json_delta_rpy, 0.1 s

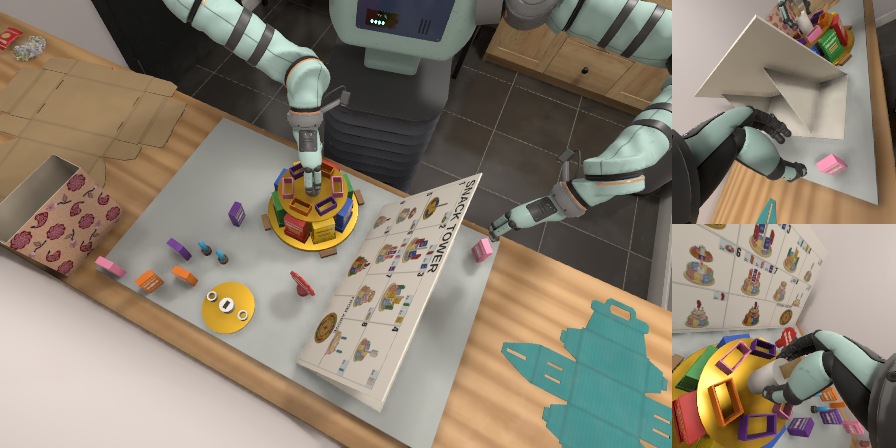R 419 -113 167, 0 0 -100, 97 24 0, 37, tips 12 14 105, 20 63 105, 5 64 105. L 456 290 169, 0 0 -100, -52 86 0, 40, tips 13 -12 105, 20 -65 106, 5 -65 106. Base. Camera 831 -9 825, -43 -5 -90, -20 98 4

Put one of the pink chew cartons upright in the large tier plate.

{"right": {"position": {"x": 1.4, "y": -3.6, "z": 13.3}, "rotation": {"roll": -0.1, "pitch": 0.1, "yaw": 0.5}, "grip": 0.67}, "left": {"position": {"x": -0.7, "y": 0.8, "z": -16.1}, "rotation": {"roll": 0.1, "pitch": 0.1, "yaw": -1.9}, "grip": 0.41, "thumb": {"thumb_x": 1.0, "thumb_y": -9.6, "thumb_z": 0.0}, "index": {"index_x": 0.0, "index_y": 4.3, "index_z": -1.0}, "middle": {"middle_x": 0.0, "middle_y": 3.7, "middle_z": -1.0}}}
